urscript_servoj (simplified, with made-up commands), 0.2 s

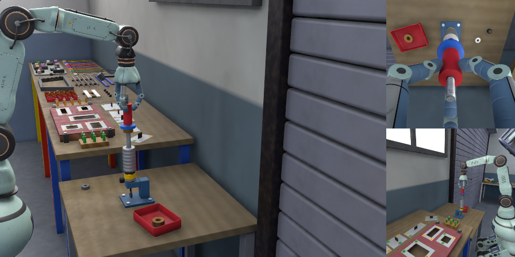R joints 12 -1 94 2 77 -58, 397 -81 372, -2 0 -100, 70 71 -1, 26, tips 0 -21 146, 18 10 146, -18 10 146. Torso joints 166. Base. Camera -319 -1431 753, 57 77 -29, 80 -60 0
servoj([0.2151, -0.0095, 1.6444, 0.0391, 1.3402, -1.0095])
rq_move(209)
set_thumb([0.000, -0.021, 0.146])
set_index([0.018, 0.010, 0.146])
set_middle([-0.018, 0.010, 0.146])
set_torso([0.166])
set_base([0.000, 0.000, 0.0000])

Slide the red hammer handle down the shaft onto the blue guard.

servoj([0.2138, -0.0091, 1.6587, 0.0393, 1.3257, -1.0000])
rq_move(235)
set_thumb([0.000, -0.018, 0.145])
set_index([0.014, 0.008, 0.145])
set_middle([-0.014, 0.008, 0.145])
